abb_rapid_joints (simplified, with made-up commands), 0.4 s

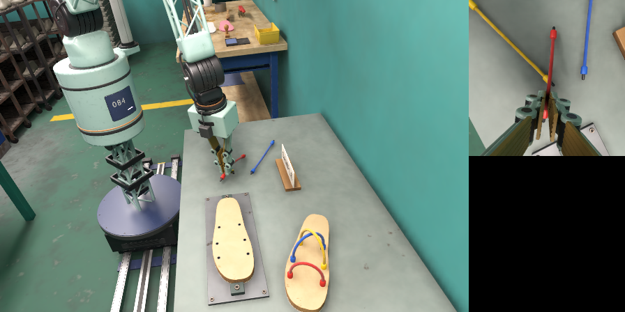R joints 6 53 113 23 17 53, 726 -37 832, -1 11 -99, 99 15 1, 6. Torso joints 227. Base. Camera 1294 -630 1465, -54 61 -59, 79 61 -9
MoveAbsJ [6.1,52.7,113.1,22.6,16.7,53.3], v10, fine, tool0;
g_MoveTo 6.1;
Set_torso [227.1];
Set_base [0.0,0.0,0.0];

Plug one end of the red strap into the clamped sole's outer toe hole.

MoveAbsJ [12.4,48.9,110.8,35.2,27.4,48.3], v200, fine, tool0;
g_MoveTo 0.0;
